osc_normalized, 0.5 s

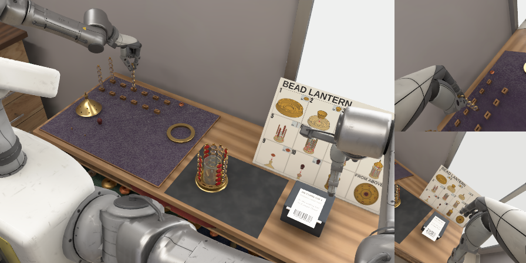R 474 -499 322, -1 0 -100, 100 0 -1, 104, tips 9 -10 133, 25 112 135, 6 113 135, -11 113 131. L 771 307 169, 2 0 -100, -94 33 -2, 0, tips 17 -41 134, 18 -56 135, 7 -49 68, -11 -47 60. Base. Camera -176 -509 939, 65 37 -67, 50 -86 2

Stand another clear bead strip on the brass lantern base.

[-0.001, -0.003, -0.001, 0.000, 0.000, 0.000, -1.00, 0.000, 0.000, 0.000, 0.000, 0.000, 0.000, 0.000, 0.000, 0.000, 0.000, 0.000, 0.000, -0.385, -0.777, 0.173, -0.010, -0.020, -0.595, 1.00, 0.000, 0.000, 0.000, 0.000, 0.000, 0.000, 0.000, 0.000, 0.000, 0.000, 0.000, 0.000, 0.000, 0.000, 0.000]
